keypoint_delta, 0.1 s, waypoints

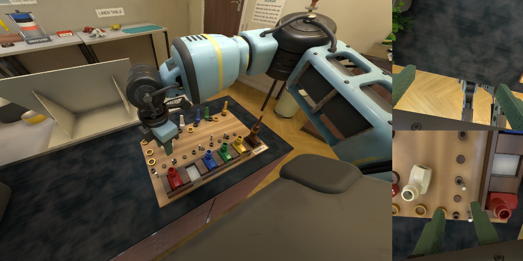R -100 342 237, 0 100 0, 71 0 -70, 36. L -375 202 39, 0 100 0, 88 0 48, 110. Base. Head -29 48. Camera 463, 0 74 67, 100 0 0

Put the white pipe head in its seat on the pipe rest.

R477514553489501486510501516 L500500500 B500500500 E503500
